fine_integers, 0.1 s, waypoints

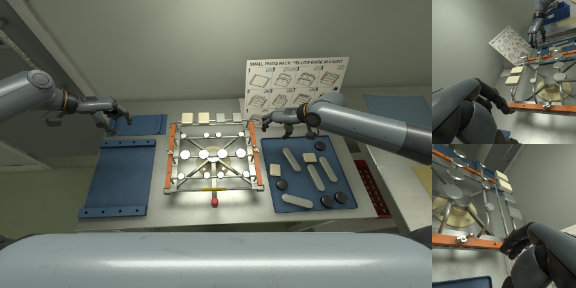R 523 -228 144, 1 -1 -100, 55 84 0, 62, tips 16 7 124, 27 86 125, 6 86 124, -13 40 66. L 493 322 231, -12 -23 -97, -64 76 -11, 24, tips 17 -18 124, 26 -74 125, 6 -44 75, -13 -40 66. Base. Head 0 60. Camera 117 -1 754, 50 0 -87, 0 -100 0
52314,-22850,14396,8993,30029,-76,6195,1644,742,12374,2713,8594,12476,560,8580,12442,-1312,4037,6637,49327,32151,23122,9868,-27693,2717,2420,1687,-1847,12388,2603,-7446,12501,560,-4388,7487,-1309,-4000,6637,0,0,0,-17,10458

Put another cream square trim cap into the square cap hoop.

50727,-30444,10210,5080,31027,24,6209,1633,782,12372,2667,8616,12475,560,8598,12445,-1328,3987,6591,49370,32261,23061,9867,-27691,2709,2423,1654,-1770,12373,2600,-7449,12491,560,-4390,7480,-1328,-4050,6646,0,-3,-2,120,10446
